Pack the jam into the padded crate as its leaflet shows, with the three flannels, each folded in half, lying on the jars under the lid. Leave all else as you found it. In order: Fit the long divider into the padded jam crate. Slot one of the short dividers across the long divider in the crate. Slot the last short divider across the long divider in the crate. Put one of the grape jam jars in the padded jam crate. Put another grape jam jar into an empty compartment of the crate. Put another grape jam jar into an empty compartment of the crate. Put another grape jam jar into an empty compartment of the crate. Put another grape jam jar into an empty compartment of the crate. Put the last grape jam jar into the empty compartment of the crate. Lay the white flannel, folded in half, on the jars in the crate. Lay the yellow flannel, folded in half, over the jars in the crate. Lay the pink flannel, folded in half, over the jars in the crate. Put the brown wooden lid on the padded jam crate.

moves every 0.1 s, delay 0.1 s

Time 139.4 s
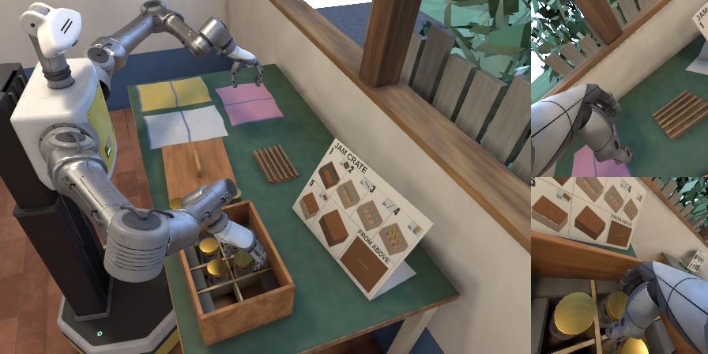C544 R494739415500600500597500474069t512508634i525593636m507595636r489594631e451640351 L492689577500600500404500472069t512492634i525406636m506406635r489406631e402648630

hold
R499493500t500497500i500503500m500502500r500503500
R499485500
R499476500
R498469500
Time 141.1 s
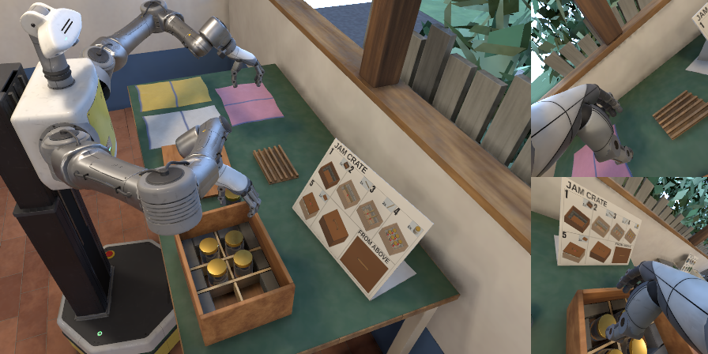C544 R490710443501600500595500470074t511506634i525596636m506596636r489597631e466629370 L492689577500600500404500472069t512492634i525406636m506406635r489406631e402648630

R493500542500502500500e527502550
R492499541500502500500
R492499541
R491499541501502500500
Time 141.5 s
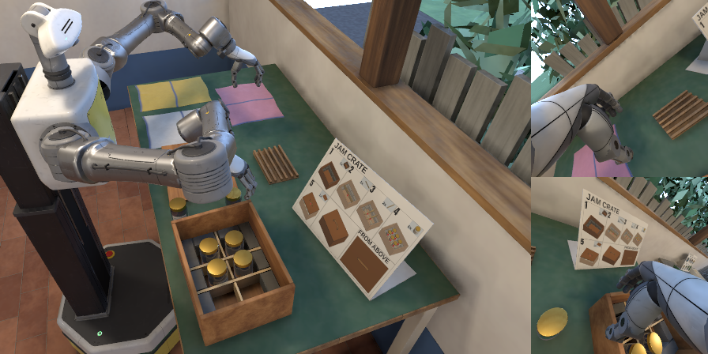C544 R487711461501600500594500467074t511506634i525596636m506596636r489597631e478630390 L492689577500600500404500472069t512492634i525406636m506406635r489406631e402649630

R492502540
R492506538500502500500
R494518529
R496529519
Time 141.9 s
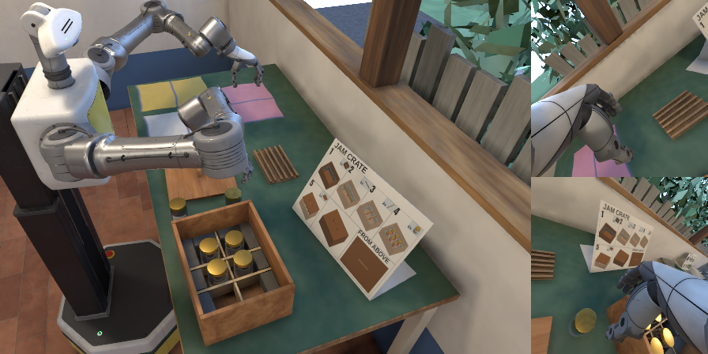C544 R484712479500600500593500464074t511506634i525596636m506596636r489597631e484633411 L492689577500600500404500472069t512492634i525406636m506406635r489406631e401648630

R498535508
R499535501
R499532499
R499529499
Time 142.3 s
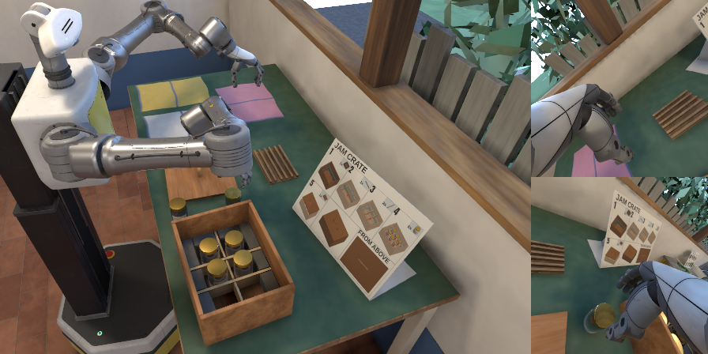C544 R483725484500600500593500464074t511506634i525596636m506596636r489597631e487643419 L492689577500600500404500472069t512492634i525406636m506406635r489406631e402648630

R499525499
R499522499
R499517499
R499514498
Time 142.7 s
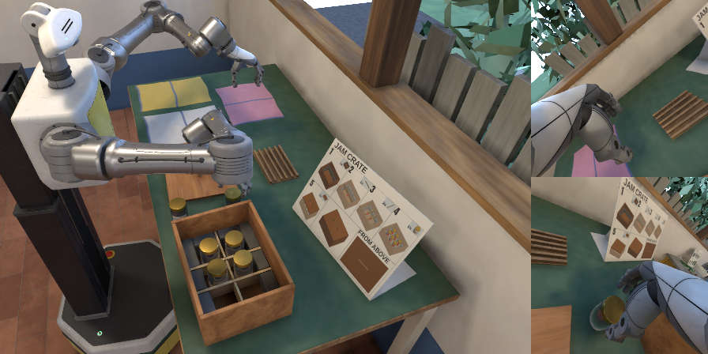C544 R483737484500600500593500464074t511506634i525596636m506596636r489597631e488651421 L492689577500600500404500472069t512492634i525406636m506406635r489406631e401648630

R499509499
R499505499
R499502499
hold
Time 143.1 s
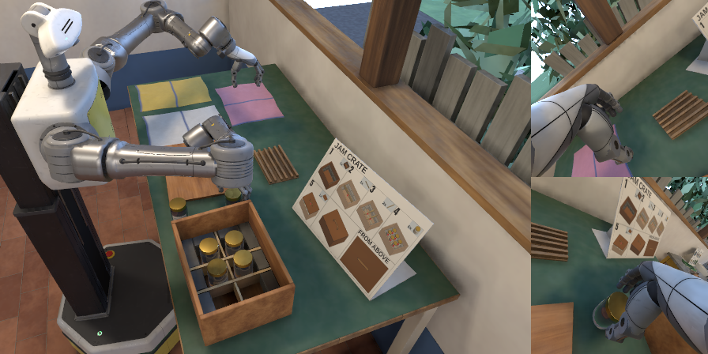C544 R483741484500600500593500464074t511506634i525596636m506596636r489597631e488654422 L492689577500600500404500472069t512492634i525406636m506406635r489406631e401648630

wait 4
R500500498
hold
hold
hold
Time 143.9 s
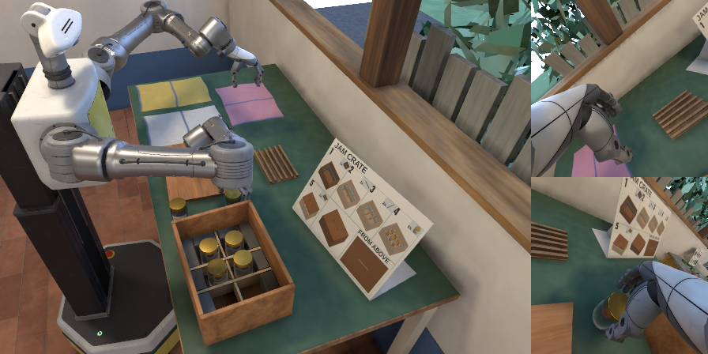C544 R484742484500600500593500464074t511506634i525596636m506596636r489597631e488655421 L492689577500600500404500472069t512492634i525406636m506406635r489406631e401648630

Rt501503500i500497500m500497500r500497500
R499499499t501505500i500496500m500495500r500495500
Ri500496500
Rt501504500i500495500m500495500r500495500
Rt501504500i500495500m500495500r500495500
Rt501504500i500495500m500494500r500495500
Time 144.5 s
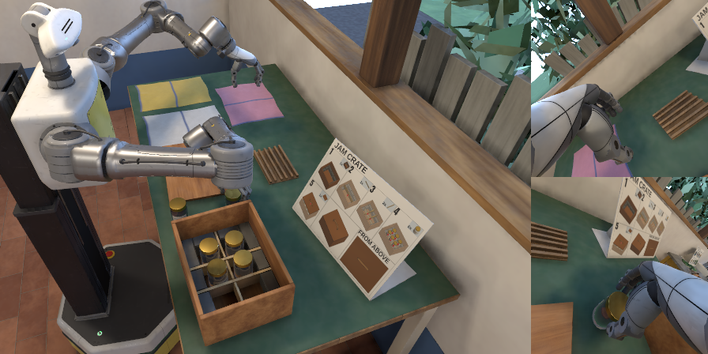C544 R483742484500600500593500464064t512511634i525591636m506591636r489591631e488655421 L492689577500600500404500472069t512492634i525406636m506406635r489406631e401648630

Rt501504500i500495500m500494500r500495500
Rt501504500i500495500m500494499r500495500
Rt501504500i500495500m500499499r500495500
Rt500499500i500495500r500495500
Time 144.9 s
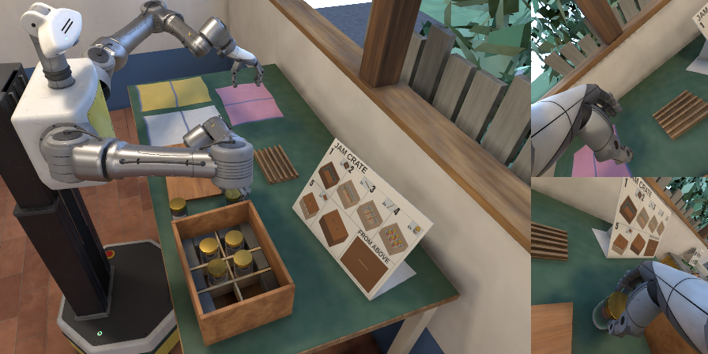C544 R484742484500600500593500464054t513515634i525585636m506585636r489585631e488655421 L492689577500600500404500472069t512492634i525406636m506406635r489406631e401648630

Ri500495500r500495500
Rt501510499i499495499m500496499
Rt502523497i499490498m500493499
Rt503532494i498485497m500491499
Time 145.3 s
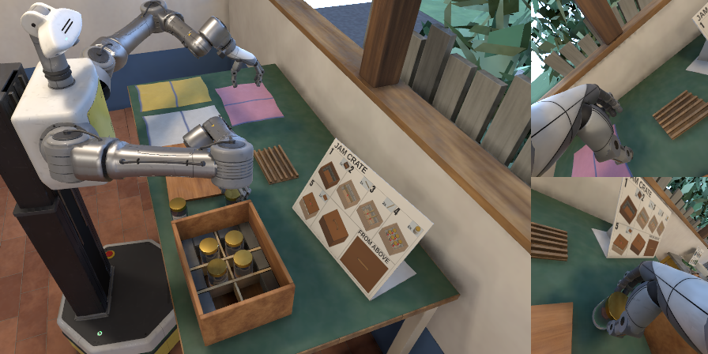C544 R484742484500600500593500464053t513514634i525581636m506585635r489579631e488654421 L492689577500600500404500472069t512492634i525406636m506406635r489406631e401648630

Rt502529494m500491498
Rt502530493i499483496m500489497r500495499
Rt502529493i499482496
Rt502529493
Rt502529493m500489498
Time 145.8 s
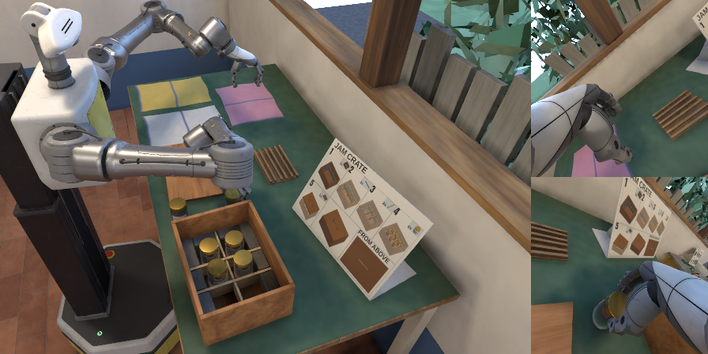C544 R483742484500600500593500464049t513517634i526581635m507584635r489577631e488655421 L492689577500600500404500472069t512492634i525406636m506406635r489406631e401648630

Rt502530493
Rt502530493
R499495499t502530493
R499489499t502530493
R499480499t502530493
R499472499t502530493
R499464499t502530493
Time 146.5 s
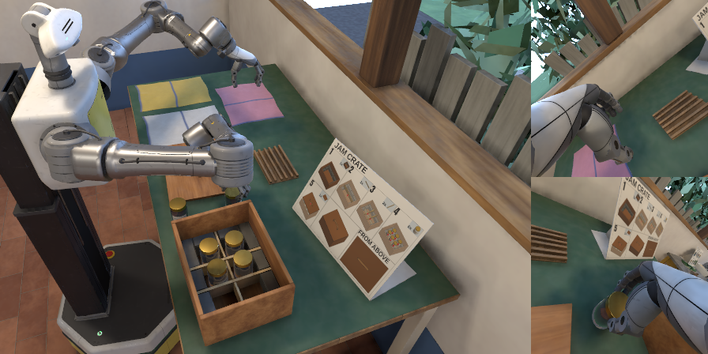C544 R483738484500600500593500464049t513517634i526581635m507584635r489577631e488652421 L492689577500600500404500472069t512492634i525406636m506406635r489406631e401648630

R499460498t502530493
R499459499t502530493
R500459499t502530493
R500459499t502530493
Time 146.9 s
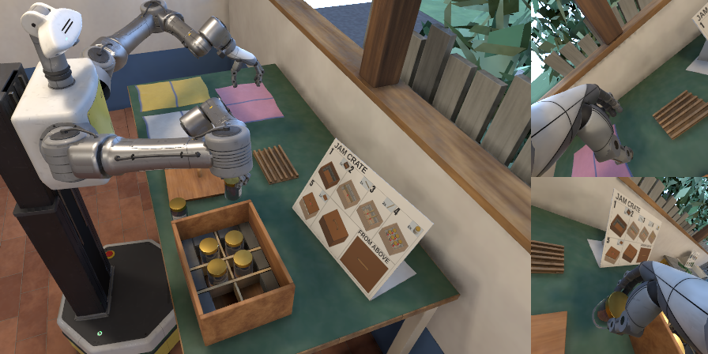C544 R483722484501600501593500464049t513517634i526581635m507584635r489577631e487641418 L492689577500600500404500472069t512492634i525406636m506406635r489406631e401648630

R499458499t502530493
R499459496t502530493e492469492
R499461492t502530493e489462488
R499467483t502530493e487467481
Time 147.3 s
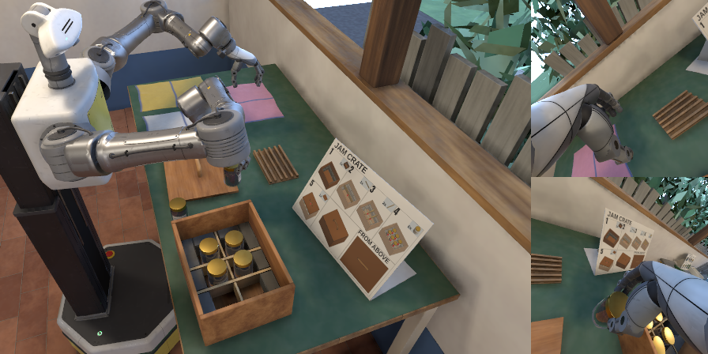C544 R483706483501600500593500464049t513517634i526581635m507584635r489577631e484629415 L492689577500600500404500472069t512492634i525406636m506406635r489406631e401648630

R499477472500499500500t502530493
R500487463500498500500t502530493
R500495459t502530493
R500498458500499501500t502530493
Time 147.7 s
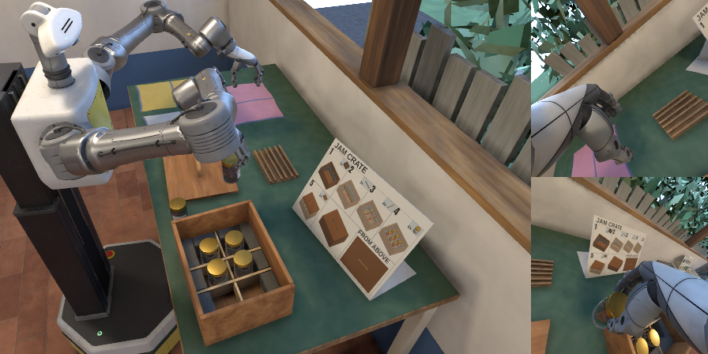C544 R483696473501600501594499465049t513517634i526581635m507584635r489577631e478619402 L492689577500600500404500472069t512492634i525406636m506406635r489406631e401648630

R500498459500498500500t502530493
R499499460499498500500t502530493
R499499459t502530493
R499499460500499500500t502530493
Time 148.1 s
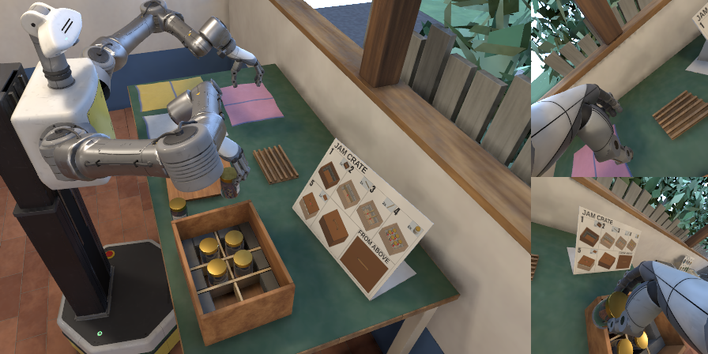C544 R483696456501600501595500468049t513517634i526581635m507584635r489577631e471619383 L492689577500600500404500472069t512492634i525406636m506406635r489406631e401648630

R499498459500498500500t502530493
R500498459t502530493
R500498460499499500500t502530493
R499499460499498500500t502530493
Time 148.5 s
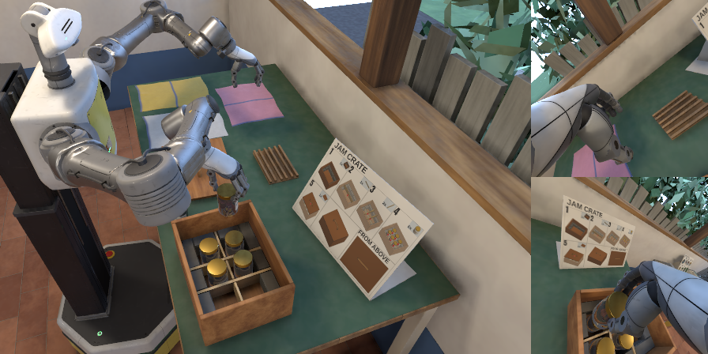C544 R483696439500600501595500470049t513517634i526581635m507584635r489577631e457621363 L492689577500600500404500472069t512492634i525406636m506406635r489406631e401648630

R499499460t502530493
R500498460500499500500t502530493
R500498460500498500500t502530493
R500498460t502530493
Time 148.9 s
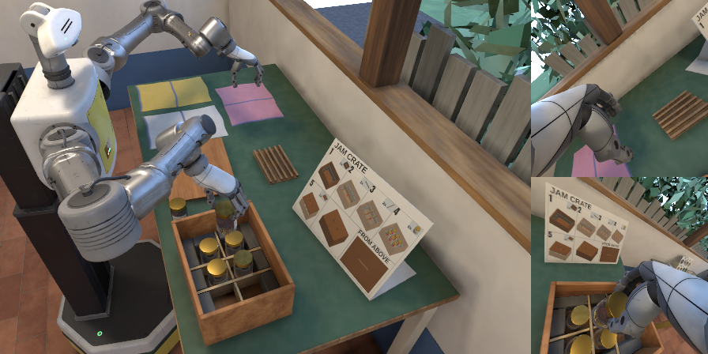C544 R483696422500600500596500472049t513517634i526581635m507584635r489577631e438623347 L492689577500600500404500472069t512492634i525406636m506406635r489406631e401648630

R499499460500499500500t502530493
R499498460500499500500t502530493i497483496
R499498460500498500500t502530493
R499503462t502530493
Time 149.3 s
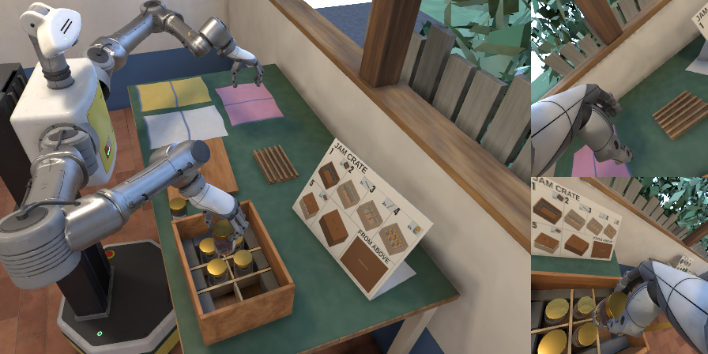C544 R483696405500600500597500475049t513517634i526581635m507584635r489577631e416625337 L492689577500600500404500472069t512492634i525406636m506406635r489406631e401648630

R499510464500499499500t502530493
R500519472500499499500t502530493r501497499
R500527483t502530493
R499531494t502530493m499489497
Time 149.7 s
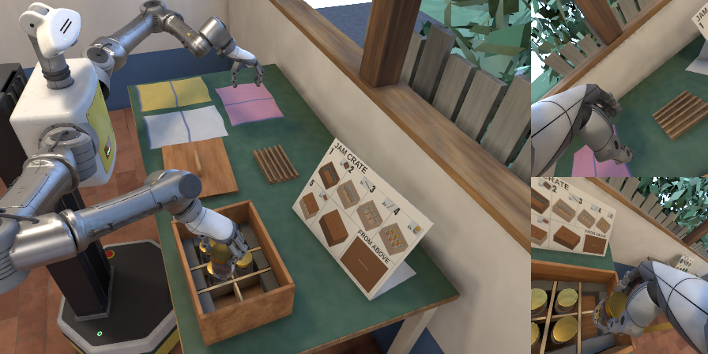C544 R483701390500600500597500477049t513517634i525581635m507584635r488577631e401626334 L492689577500600500404500472069t512492634i525406636m506406635r489406631e402648630

R499531499t502530493
R499527501t502530493
R498524501t502530493
R498520501t502530493
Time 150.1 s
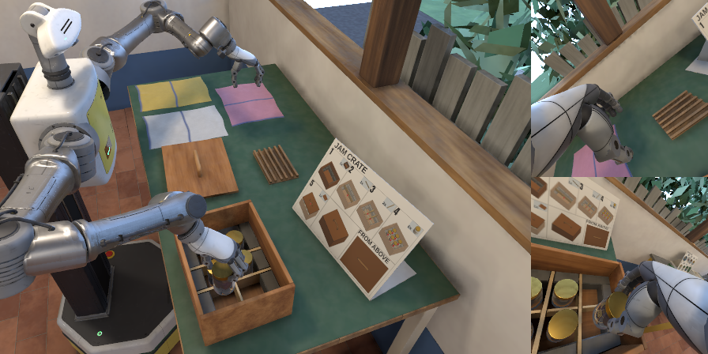C544 R483714388500600500597500477049t513517634i525581635m506584635r489577631e406626334 L492689577500600500404500472069t512492634i525406636m506406635r489406631e402649630

R498516501t502530493
R499512501t502530493
R499508500t502530493
R499504500t501530493
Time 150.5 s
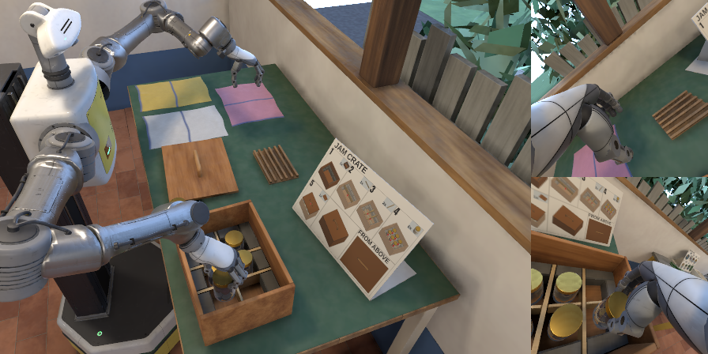C544 R483722389500600501597500477049t513517634i525581635m506584635r489577631e411628335 L492689577500600500404500472069t512492634i525406636m506406635r489406631e402648630

Rt501530493
Rt501530493
Rt501530493
Rt501530493
Rt501530493m500489497
Rt501530493
R498498501t501530493i499483497
Rt501530493
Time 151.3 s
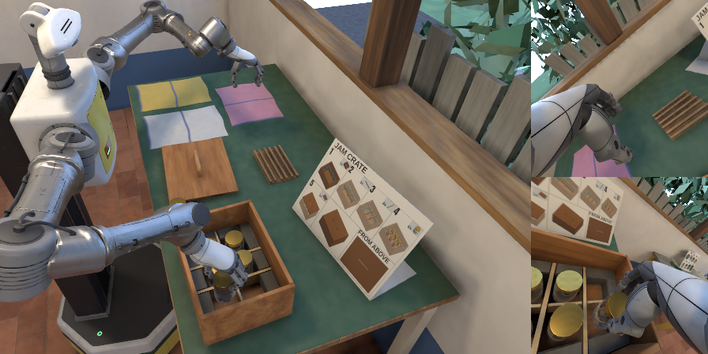C544 R483724389500600500597500477049t513517634i525581635m506584635r489577631e412628335 L492689577500600500404500472069t512492634i525406636m506406635r489406631e402648630

R499498501t501530493
Rt501530493
Rt501530493r500498500
R499499501t501530493
R499505501500499500500t501530493
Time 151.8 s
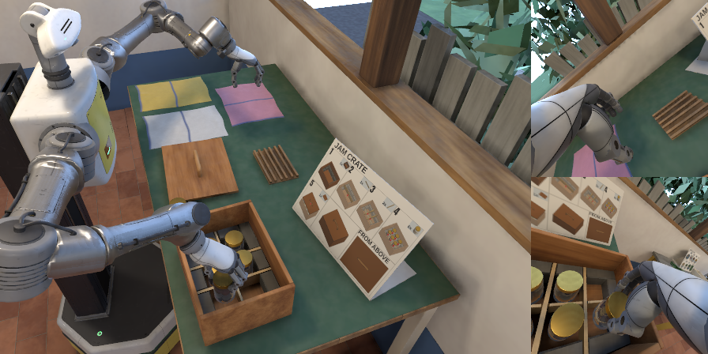C544 R483724389500600500597500477049t513517634i525581636m506584635r489577631e412628335 L492689577500600500404500472069t512492634i525406636m506406635r489406631e402648630

R499511501t501530493r501497500
R499514501t501530493
R499515501t501530493
R498515501t500530493r500496499
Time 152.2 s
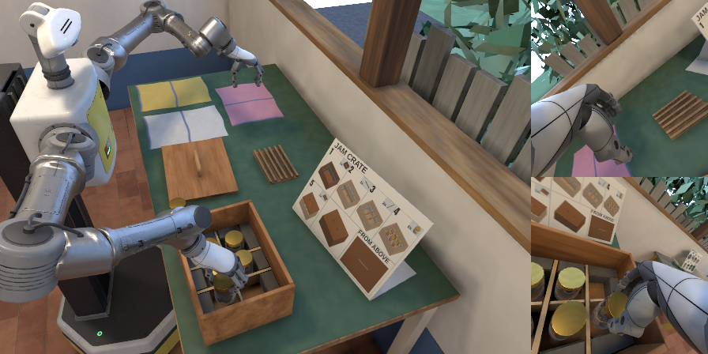C544 R483728389500600500597500478049t513517634i525581636m506584635r489577632e415630335 L492689577500600500404500472069t512492634i525406636m506406635r489406631e402648630

R498513500t500530493
R499510500t500530493
R499506500t500530493e510501504
Rt500530493
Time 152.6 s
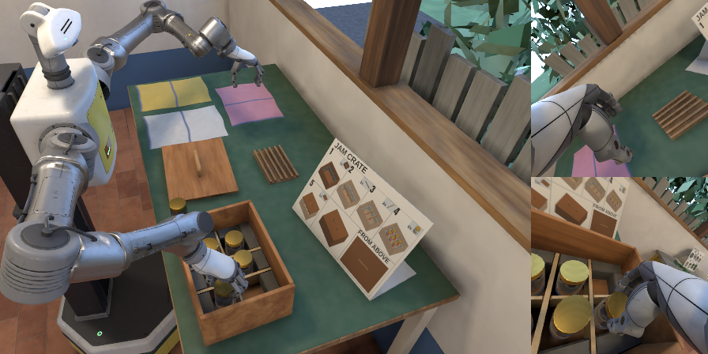C544 R483734389500600501598500478049t513517634i525581636m506584635r489577631e419632336 L492689577500600500404500472069t512492634i525406636m506406635r489406631e402648630

Rt500530493
Rt500530493
Rt500530493
R499499501t500530493
R499501501t500530493
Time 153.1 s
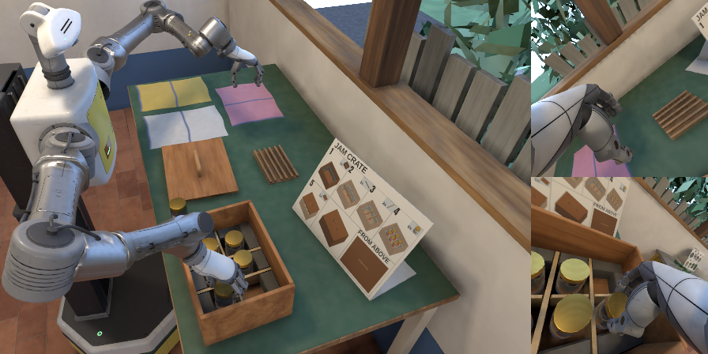C544 R483735389500600500597500478049t513517634i525581636m506584635r489577631e420631336 L492689577500600500404500472069t512492634i525406636m506406635r489406631e402648630

R499503500t500530493
R499504500t500530493
R499504500t500530493
R499503500t500530493
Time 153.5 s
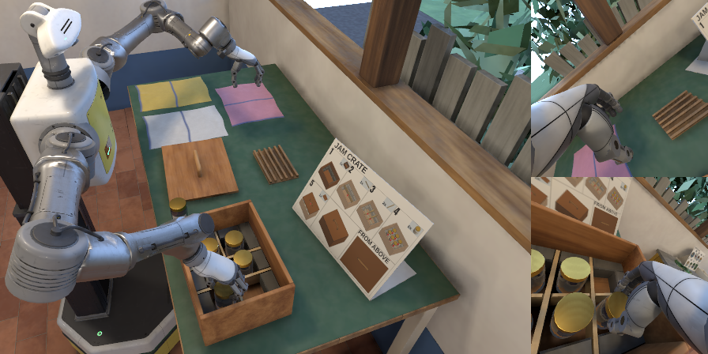C544 R483737389500600500598500478049t513517634i525581636m506584635r489577631e421632336 L492689577500600500404500472069t512492634i525406636m506406635r489406631e402648630

R499503500t500530493
R499504501t500530493
R499504501t500530493
R499498500t500530493
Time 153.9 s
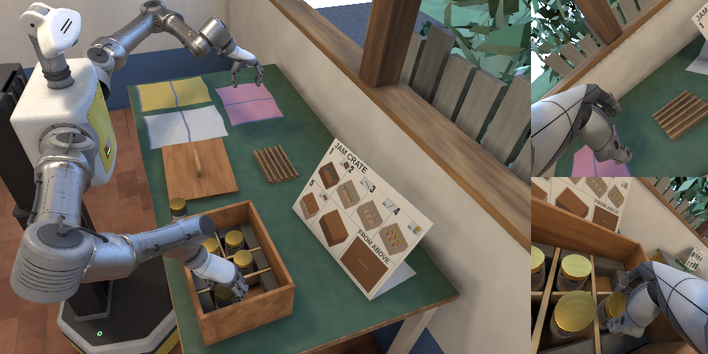C544 R483739389500600500598500478049t513517634i525581636m506584635r489577631e423633337 L492689577500600500404500472069t512492634i525406636m506406635r489406631e402648630

Rt500530493
Rt500530493
Rt500530493
Rt500530493
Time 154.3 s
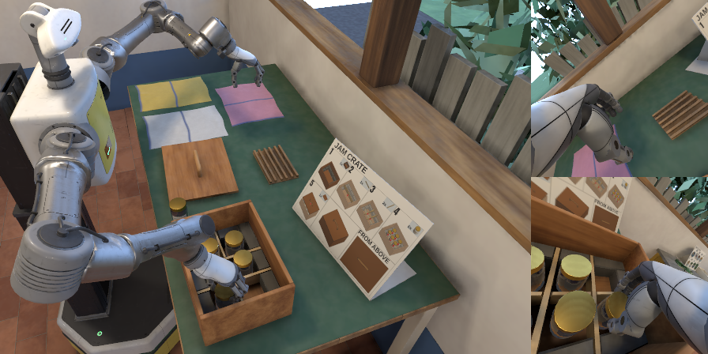C544 R483739389500600500597500478049t513517634i525581636m506584635r489577631e423633337 L492689577500600500404500472069t512492634i525406636m506406635r489406631e402649630

Rt500530493
R499499500t500523496i498488498m500492498r501498500
Rt500508499i499496499m500497499r500499500
Rt500499500i500501500m500501500r500501500
hold
Ri500501500m500501500r500501500
Rt500499500m500501500r500501500
Rt500498500i500503500m500503500r500503500
Rt499495500i500509500m500506500r500508500
Rt499494500i500510500m500508500r500514500
Rt499496500
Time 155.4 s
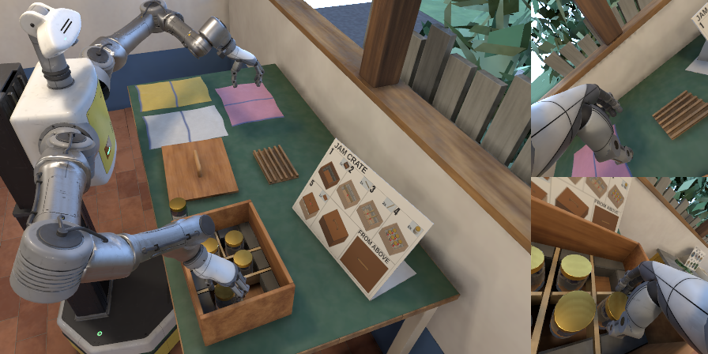C544 R483739389500600500597500478062t512511634i525589636m506590635r489584632e423633337 L492689577500600500404500472069t512492634i525406636m506406635r489406631e402648630

Rt500499500i500502500m500502500
Rm500499500
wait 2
R499493501t499497500i500503500m500503500r500504500
R499485501
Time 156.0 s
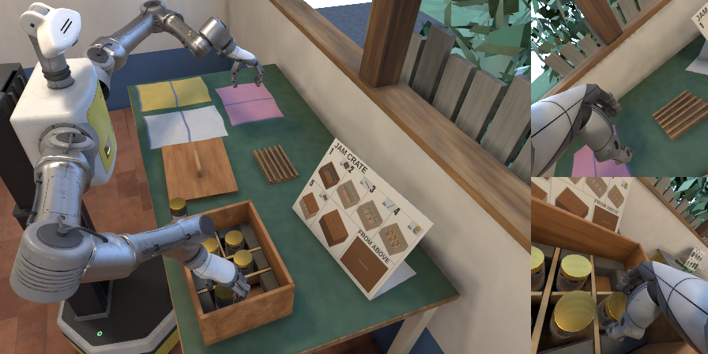C544 R483739389500600500597500478068t512509634i525593636m506593635r489593632e423633337 L492689577500600500404500472069t512492634i525406636m506406635r489406631e402648630

R499475500
R499469500
R498463500500500501500
R499459502
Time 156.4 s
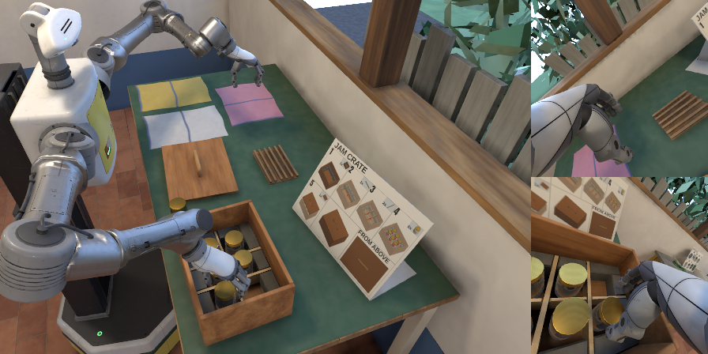C544 R483730389500600500597500478073t511506634i525595636m506596635r488597632e416630336 L492689577500600500404500472069t512492634i525406636m506406635r489406631e402648630

R499460506500501500500
R498465513500503500500
R497477524500508500500
R497488533500512500500
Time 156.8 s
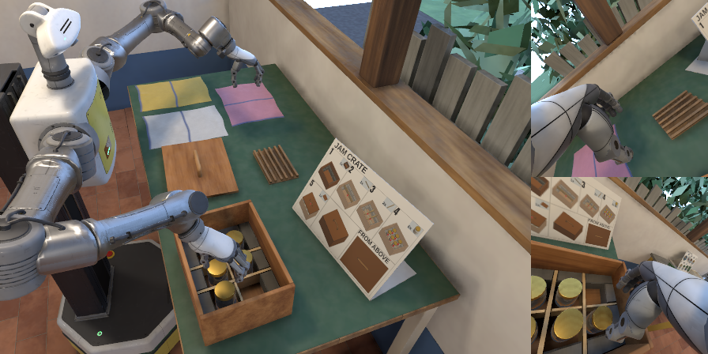C544 R483714392500600500597500476073t511506634i525596636m506596635r488597632e409627335 L492689577500600500404500472069t512492634i525406636m506406635r489406631e402648630

R497496539500514500500
R496499542500514501500e568500529
R495500543499514501500
R495499543499514500500
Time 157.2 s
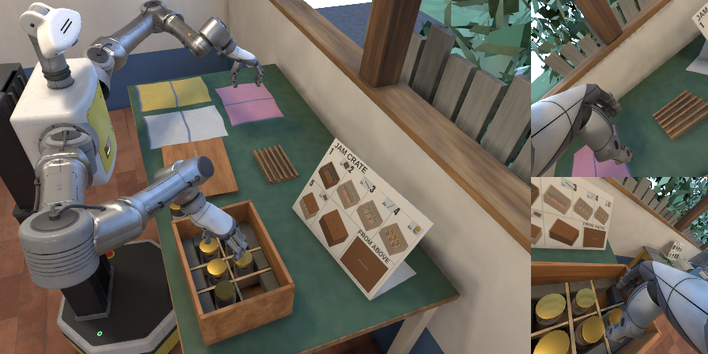C544 R482711407500600501591501458073t511506634i525596636m506596635r489597632e430627341 L492689577500600501404500472069t512492634i525406636m506406635r489406631e402649630

R493500543499515500500
R490500542500515500500
R487500540500514500500
R484500538500513500500e545504556
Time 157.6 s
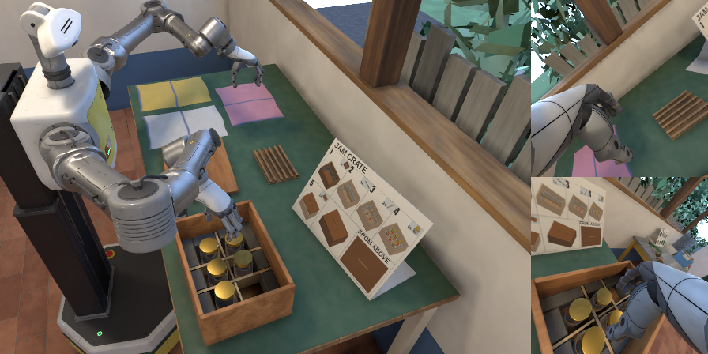C544 R480710424500600500579500439073t511506634i525596636m506596635r489597632e458629360 L492689577500600501404500472069t512492634i525406636m506406635r489406631e402648630

R480500537500511501500e538496559
R476500536500509501500e531488562
R472500533500507500500e524484565
R470500530500507500500e517481566
